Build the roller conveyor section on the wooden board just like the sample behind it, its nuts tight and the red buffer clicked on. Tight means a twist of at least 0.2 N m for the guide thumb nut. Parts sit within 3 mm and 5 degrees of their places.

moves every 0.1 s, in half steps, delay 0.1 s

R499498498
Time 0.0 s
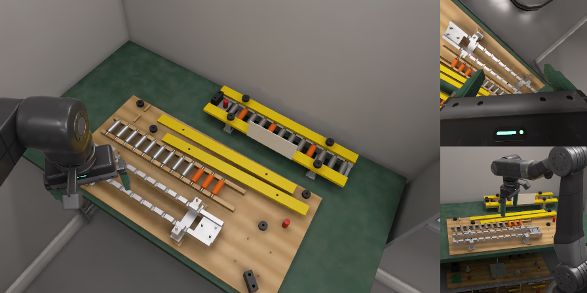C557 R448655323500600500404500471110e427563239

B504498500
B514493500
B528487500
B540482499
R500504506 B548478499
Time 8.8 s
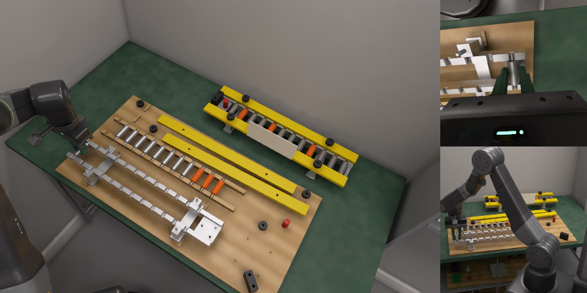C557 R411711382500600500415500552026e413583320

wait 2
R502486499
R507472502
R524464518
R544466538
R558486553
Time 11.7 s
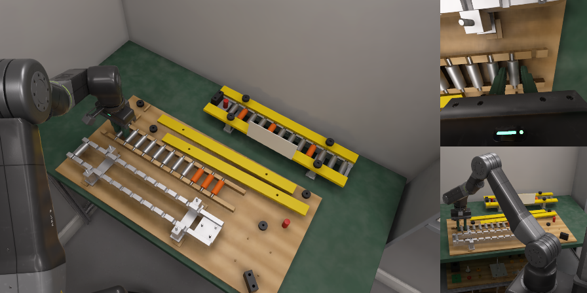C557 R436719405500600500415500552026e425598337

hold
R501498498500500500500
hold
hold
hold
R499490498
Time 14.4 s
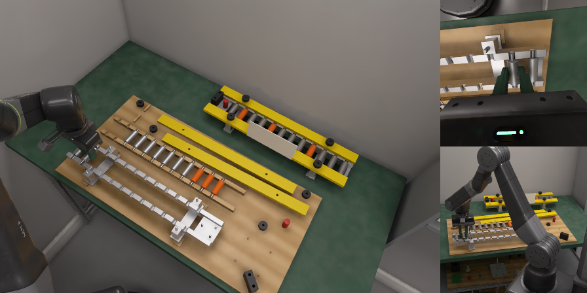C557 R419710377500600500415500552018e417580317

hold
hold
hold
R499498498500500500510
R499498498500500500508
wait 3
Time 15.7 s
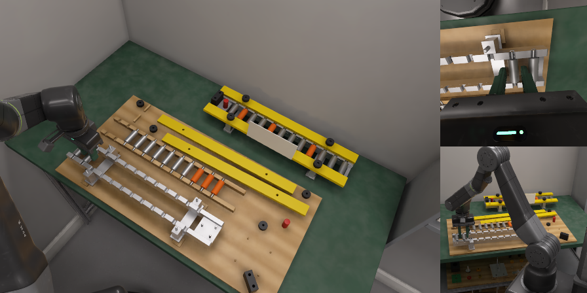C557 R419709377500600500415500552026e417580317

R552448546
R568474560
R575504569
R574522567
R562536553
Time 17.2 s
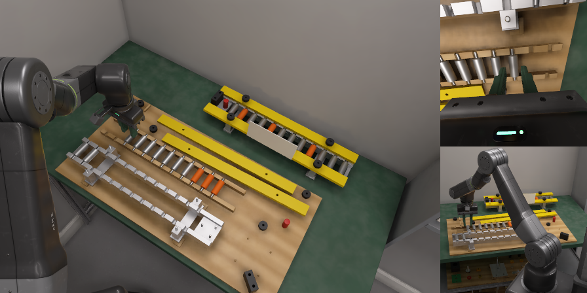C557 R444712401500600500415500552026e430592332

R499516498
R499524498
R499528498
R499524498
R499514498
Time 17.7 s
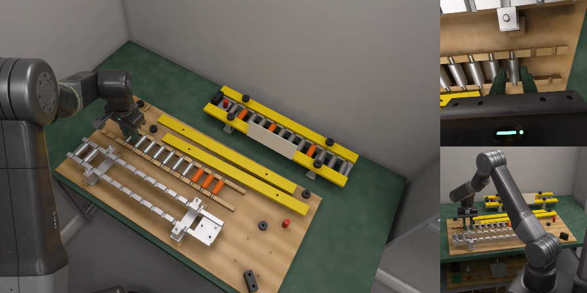C557 R444718401500600500415500552026e430595335

hold
hold
hold
R499498498500500500474
hold
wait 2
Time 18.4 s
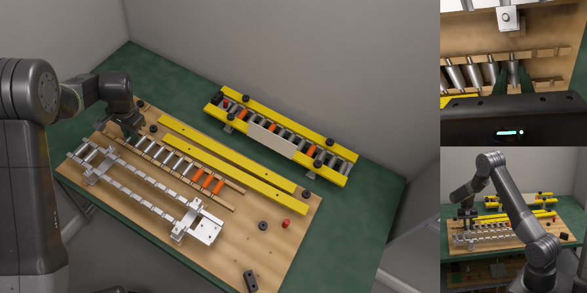C557 R444719401500600500415500552019e430595336

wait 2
R499492498
R499478498
R499456496
R498432494
R488420480
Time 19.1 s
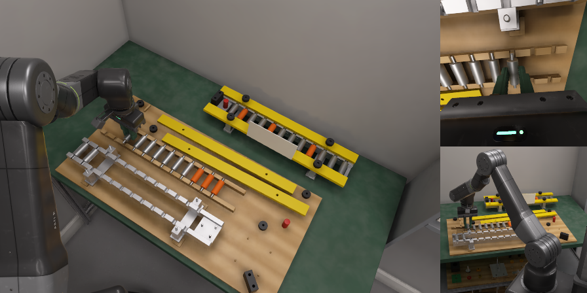C557 R444714400500600500415500552018e430593333

R475422461
R463440442
R455466427
R450488422
R452504422
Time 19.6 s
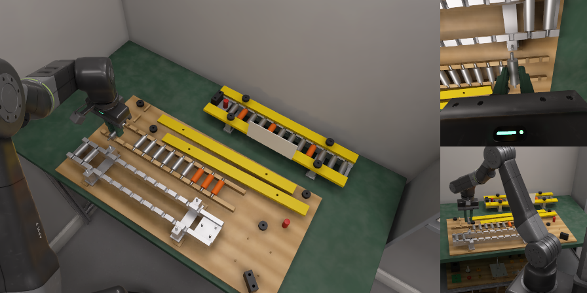C557 R436698389500600501415500552018e426580318

R459516432
R470528450
R481532470
R491526484
R498516492
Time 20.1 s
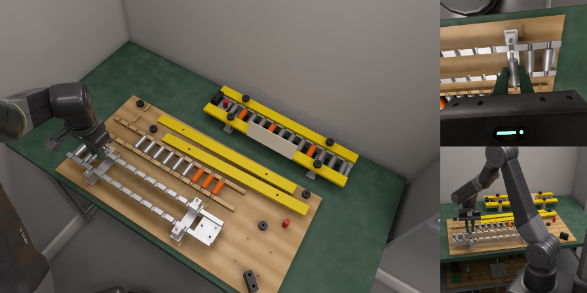C557 R427703373500600500415500552018e422576311

hold
hold
hold
R500512500
R500524500
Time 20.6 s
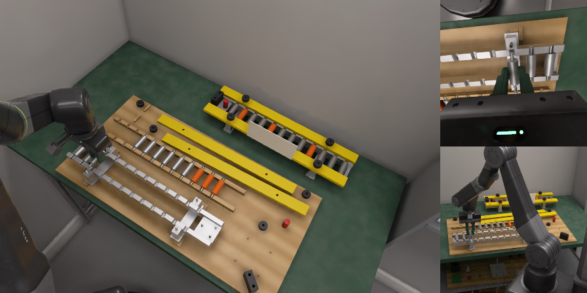C557 R427705373500600500415500552018e421576312

R499526498
R501520498
R501512498
hold
hold
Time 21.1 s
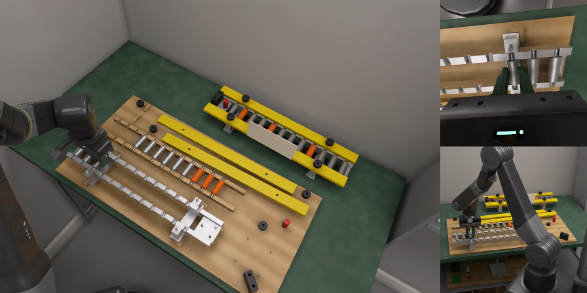C557 R427711373500600500415500552018e421579316

R499498498
R499498498500500500510
R499498498500500500508
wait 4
R499496498
R501484498
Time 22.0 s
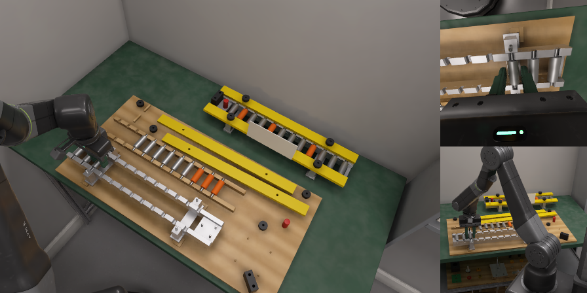C557 R427711373500600500415500552026e421579316

R508466498
R528448496
R550444495
R577464493
R595492491
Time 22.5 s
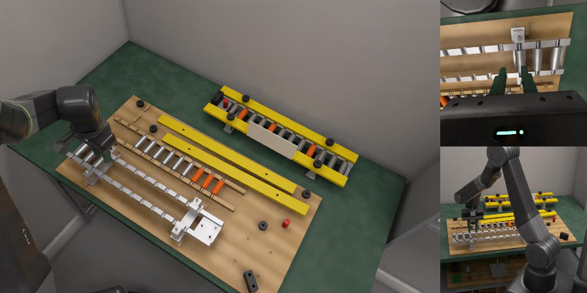C557 R435700372500600500415500552026e427574309

R601510491
R601514491
R601516489
R603516489
R603518489
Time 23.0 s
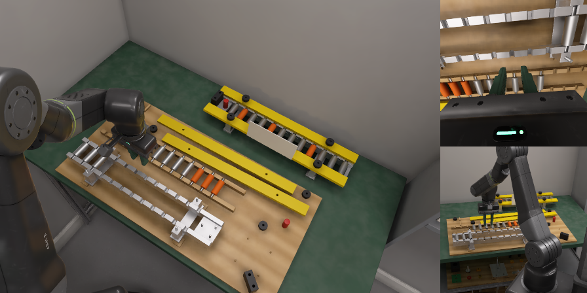C557 R462703370499600500415499552026e441576313

R601518489
R597516490
R593516491
R581516492
R562516493
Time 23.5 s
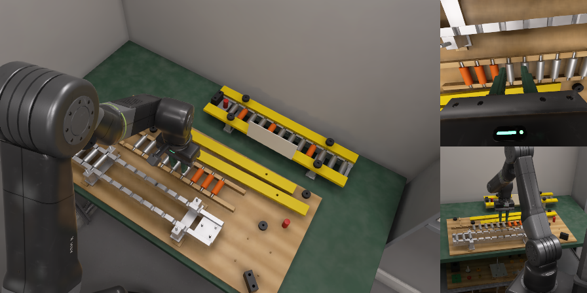C557 R487708368499600500415499552026e453581316

R540516493
R522512496
R510508497
R501502498
hold
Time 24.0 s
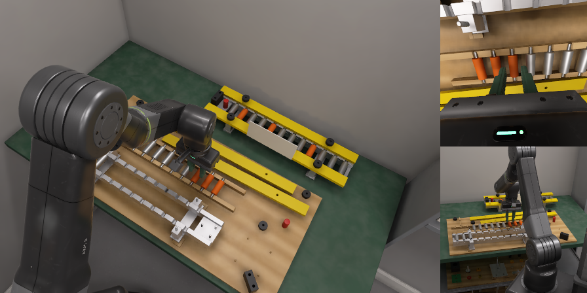C557 R498712368500600500415500552026e459585319

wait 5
R498498499
hold
hold
hold
R499506498
R499516498
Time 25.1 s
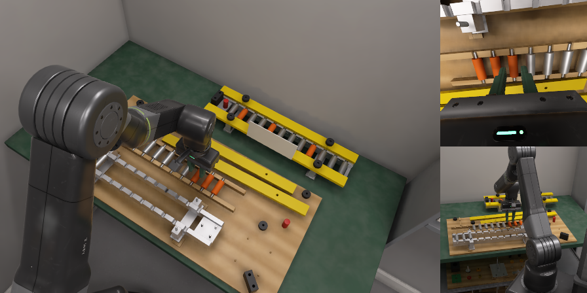C557 R497712368500600500415500552026e459584319

R499524496
R499526496
R499522498
R499514498
hold
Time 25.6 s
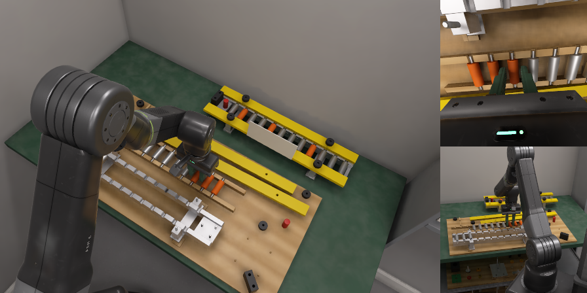C557 R497718368500600500415500552026e461588322

R498500499
hold
hold
R499498498500500500474
hold
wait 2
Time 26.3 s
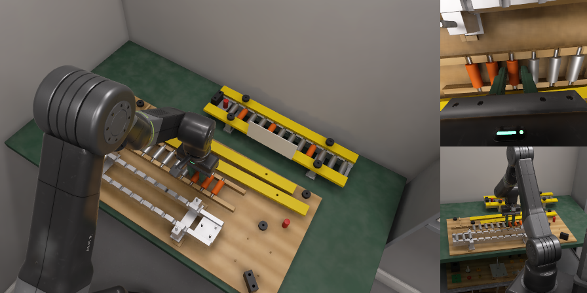C557 R497719368500600500415500552026e461588323

hold
hold
R499496498
R499484498
R496466499
R483442498
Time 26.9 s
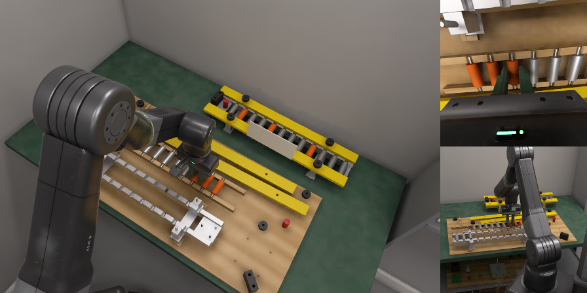C557 R497718368500600500415500552018e460587322

R466428499
R441436497
R419454499
R404474499
R401486500
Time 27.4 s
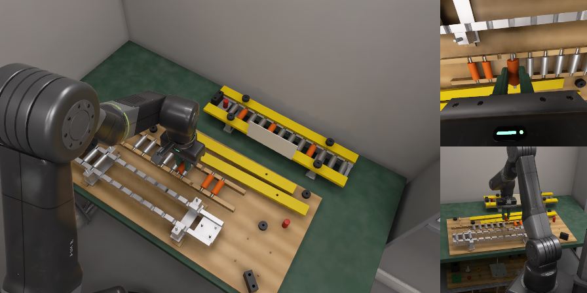C557 R483702368500600500415500552018e448577312

R401492500
R400494498
R400494498
R401492500
R402496500
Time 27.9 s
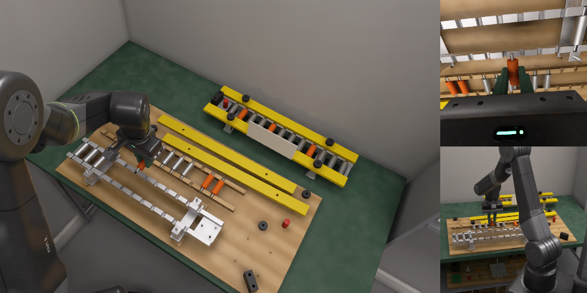C557 R455701368500600500415500552018e434573308

R409500500
R425508500
R444516499
R466520499
R485520498
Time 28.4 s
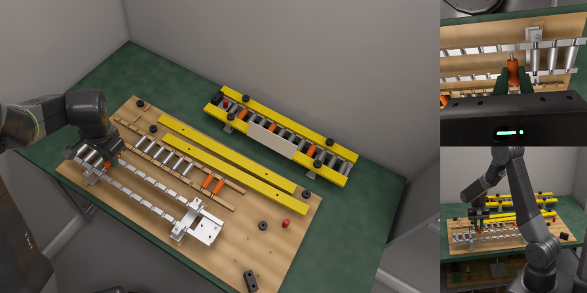C557 R435703368500600500415500552018e425574309

R495512497
R499502498
hold
hold
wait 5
R501512498
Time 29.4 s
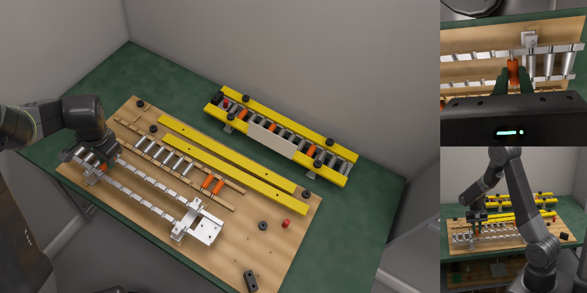C557 R434705368500600500415500552018e425575310

R502526499
R500528500502500499500
R499522498
R499510496
hold
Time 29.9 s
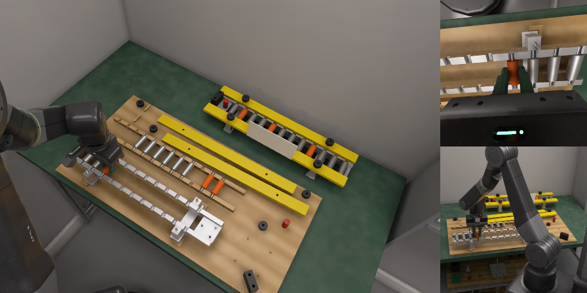C557 R434711368500600500415500552018e425577315

hold
hold
R501500498500500500510
R501500498500500500508
hold
hold
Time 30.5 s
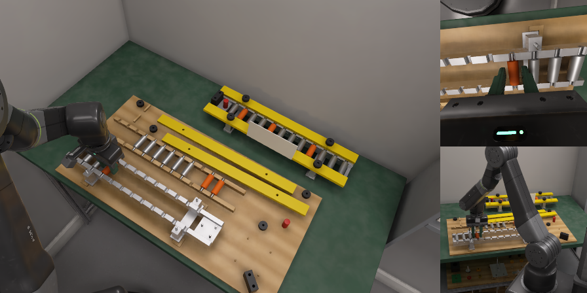C557 R434711368500600500415500552026e425577315

R499496498
R500486500
R504474505
R517466522
R529464544
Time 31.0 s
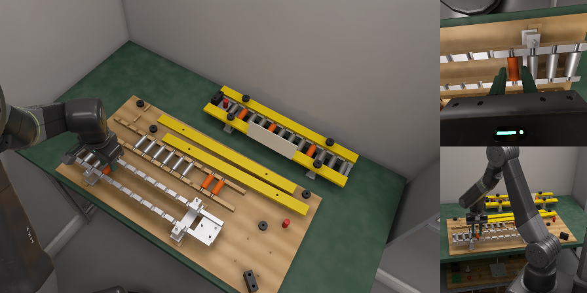C557 R436707370500600501415500552026e426576313

R540482564
R545504573
R547518572
R543520565
R535520553
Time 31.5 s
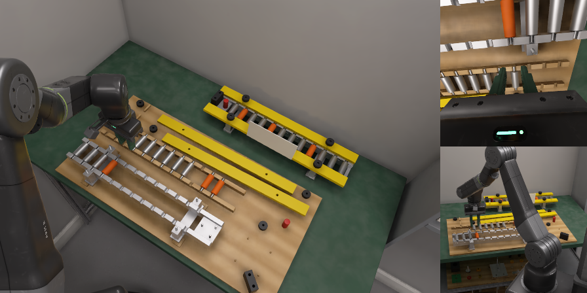C557 R447707389500600500415500552026e432584324

R526520541
R515518525
R507514511
R502508501
hold
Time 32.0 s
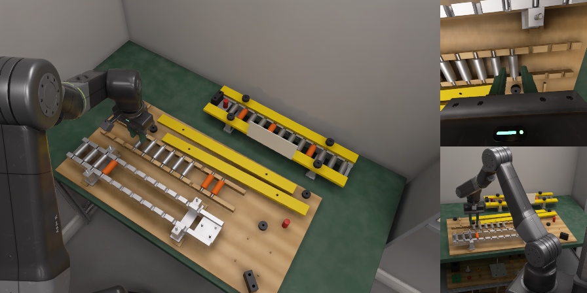C557 R451712396500600500415500552026e434590330

R499498498
hold
R499500498
R499506498
R499514498
R499522498
R499528498
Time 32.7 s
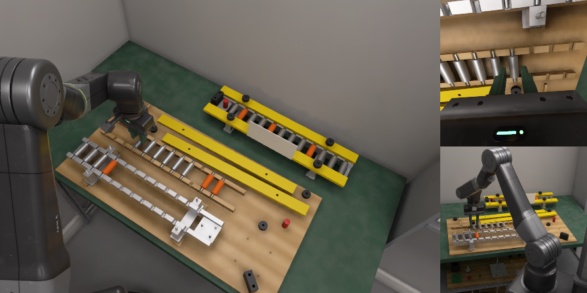C557 R451714396500600500415500552026e434591332

R499522498
R499514498
hold
hold
hold
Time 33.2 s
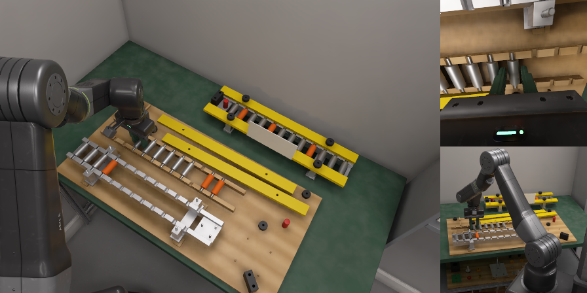C557 R451719396500600500415500552026e434593334

R499498498500500500474
hold
hold
hold
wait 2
R499490496
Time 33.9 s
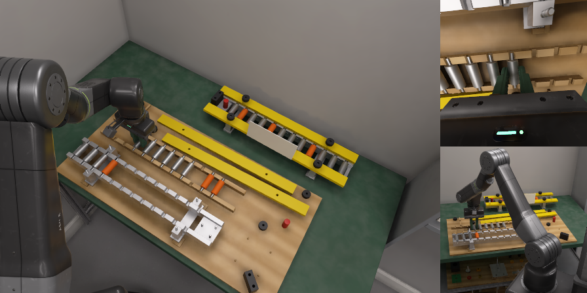C557 R451719396500600500415500552018e434593334

R499476496
R497456488
R491436475
R485432452
R478450427
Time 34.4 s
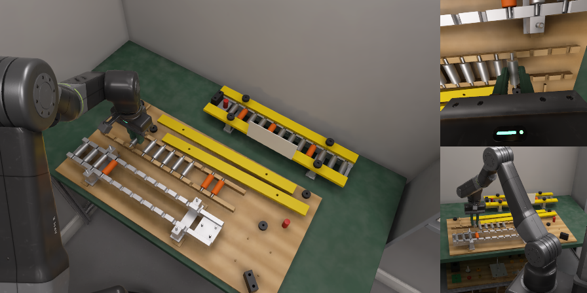C557 R450707390500600501415500552018e433584324

R474472412
R473488408
R475498416
R479504429
R484506448
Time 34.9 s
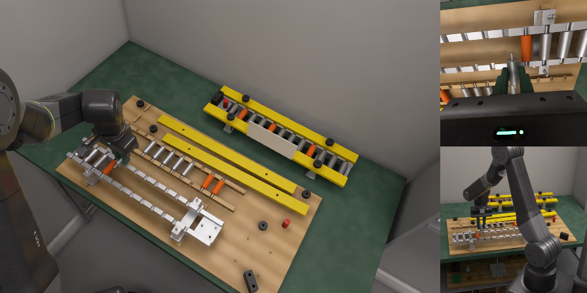C557 R444704370500600501415500552018e430575312

R491508465
R495506481
R498502492
hold
hold
R500512500
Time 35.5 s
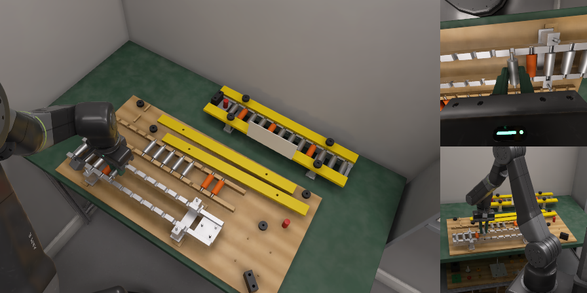C557 R442705363500600500415500552018e429573308

R500524500
R499528498
R499522498
R499510498
hold
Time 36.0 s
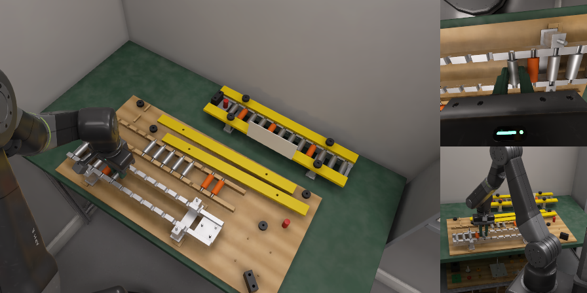C557 R442711364500600500415500552018e429576313

hold
hold
R499500498500500500510
R499500498500500500508
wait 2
R499496498
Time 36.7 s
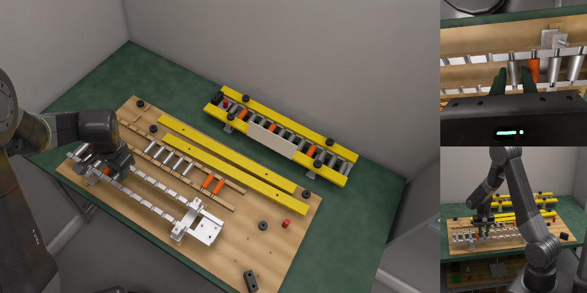C557 R442711364500600500415500552026e429576313

R502486499
R503474503
R514462519
R526460541
R539484558
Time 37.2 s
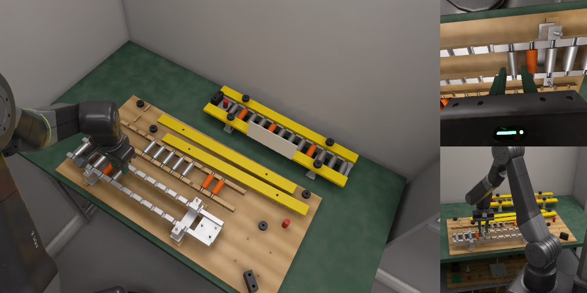C557 R444705367500600500415500552026e430575310

R544512569
R544526571
R541528566
R535524553
R528518542
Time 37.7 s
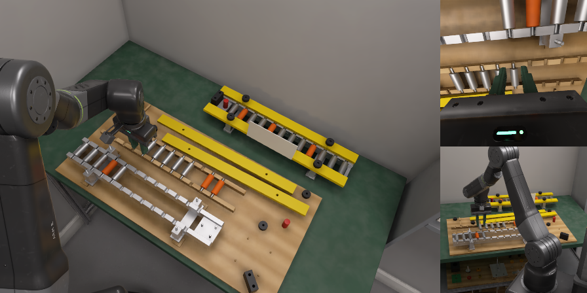C557 R455709385500600500415500552026e435583323

R518512528
R511508516
R504502507
hold
hold
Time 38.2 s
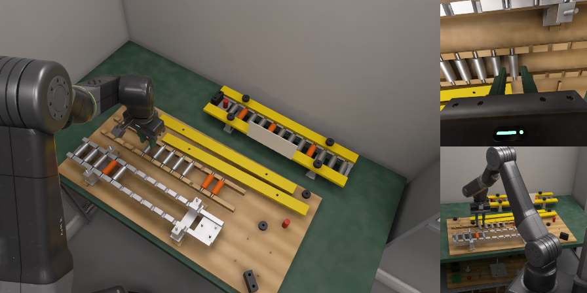C557 R459712391500600500415500552026e438588329

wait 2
R499506496
R499516496
R499524498
R499526498
R499522498
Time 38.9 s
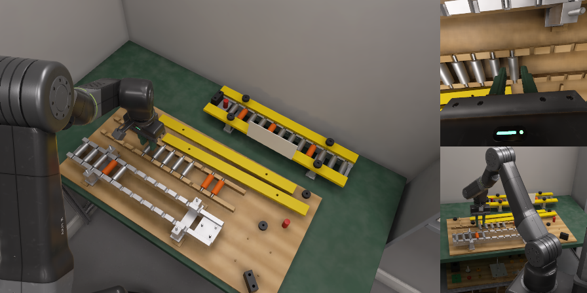C557 R459716391500600500415500552026e438591331

R499514498
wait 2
R499498498
hold
R499498498500500500474
hold
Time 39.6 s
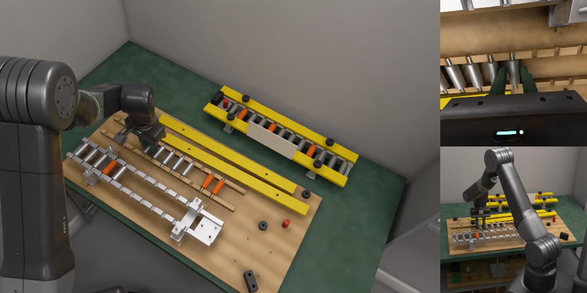C557 R459719391500600500415500552026e438592332

hold
hold
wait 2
R499496498
R499482496
R498464494
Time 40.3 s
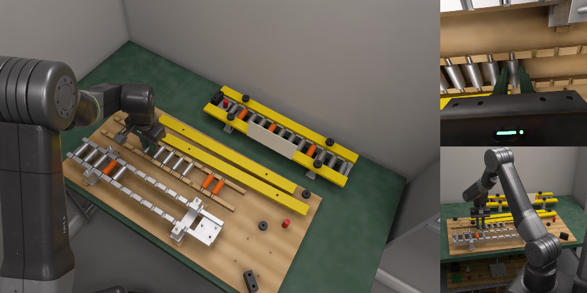C557 R459719391500600500415500552018e438592332

R495440481
R488426462
R481432437
R475452416
R470474405
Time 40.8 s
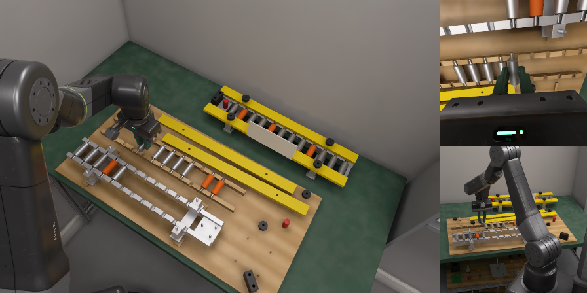C557 R456703381500600501415500552018e436578315

R470488405
R475504418
R481514437
R488520462
R495518483
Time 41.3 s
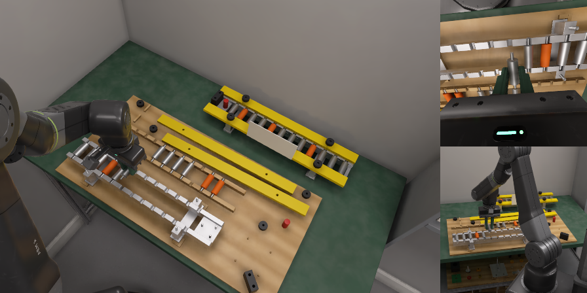C557 R450703360500600500415500552018e433572305

R500512494
hold
hold
hold
R499512498
R498524499
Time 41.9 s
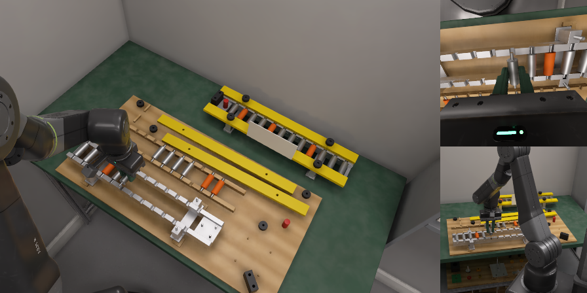C557 R450705359500600500415500552018e433573307

R498528499
R499522498
R501512498
hold
hold
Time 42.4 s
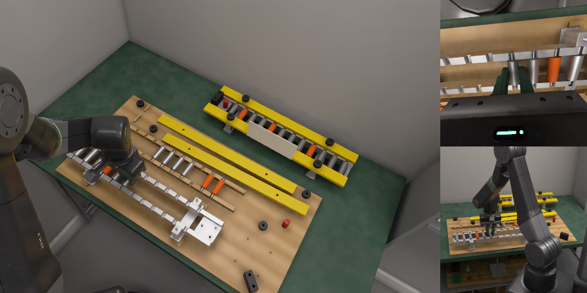C557 R450711359500600500415500552018e433575311

R499498498500500500510
R499498498500500500508
hold
hold
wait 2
R499498498
